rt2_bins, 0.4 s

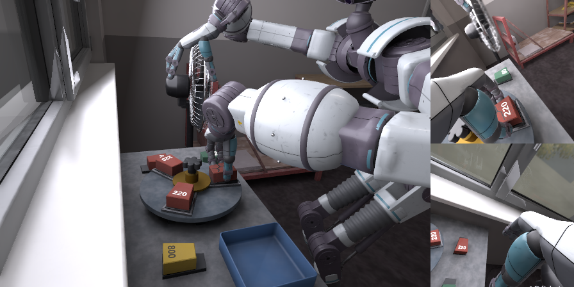R 656 24 301, 0 0 -100, 100 0 0, 119, tips 21 -14 152, 30 130 154, 6 130 155. L 536 271 97, -10 -4 -99, -36 93 0, 42, tips 21 -25 153, 29 -89 155, 5 -87 154. Camera 549 963 484, 2 -91 -41, -100 -5 6

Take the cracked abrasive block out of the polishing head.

0 128 128 128 128 128 128 0 128 128 128 128 128 128 128 128 128 113 123 134 126 135 128 196 128 128 128 128 128 128 128 128 128
